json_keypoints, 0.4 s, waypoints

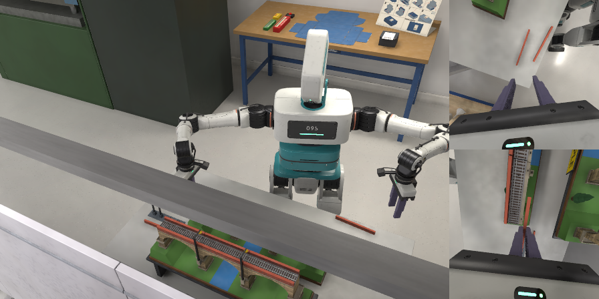R 414 -486 223, 0 0 -100, 94 -34 0, 7. L 420 319 223, 0 0 -100, -99 -16 0, 48. Base. Camera 1521 -85 1444, -75 -16 -64, -15 99 -8
{"right": {"points": [413.5, -486.3, 343.1, 400.7, -481.3, 223.1, 426.4, -490.7, 223.1]}, "left": {"points": [420.0, 319.7, 343.0, 386.5, 313.7, 223.1, 453.3, 324.8, 223.0]}, "base": [0.0, 0.0, 0.000]}

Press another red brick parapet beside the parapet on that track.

{"right": {"points": [421.1, -452.7, 336.5, 411.1, -448.9, 216.6, 430.3, -456.0, 216.5]}, "left": {"points": [420.1, 319.3, 342.5, 386.6, 312.7, 222.6, 453.3, 324.5, 222.5]}, "base": [0.0, 0.1, 0.000]}
